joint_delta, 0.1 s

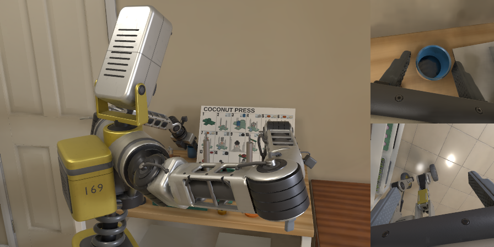R joints 132 69 -122 128 -74 88 -121, 330 -270 214, 0 0 -100, -7 -100 0, 110. L joints 75 68 -101 57 79 -28 -150, 551 626 45, 58 29 -76, 46 -89 0, 67. Torso joints 461. Base. Camera -223 -931 720, 41 86 -30, 90 -44 -3

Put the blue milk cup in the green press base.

L500500500500500500500479 B500500500
